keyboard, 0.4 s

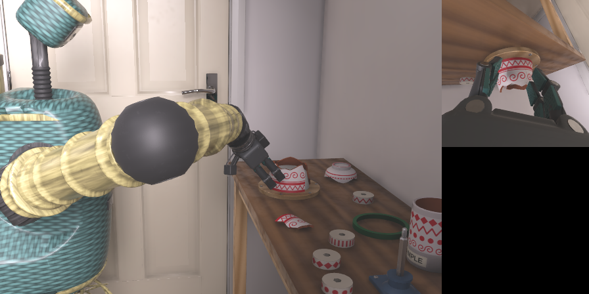R 124 388 1232, 47 68 56, -46 -35 81, 61. Camera 459, 0 25 97, 100 0 0

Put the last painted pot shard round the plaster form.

> d9 r5 s50 i11 e12 j28 z7
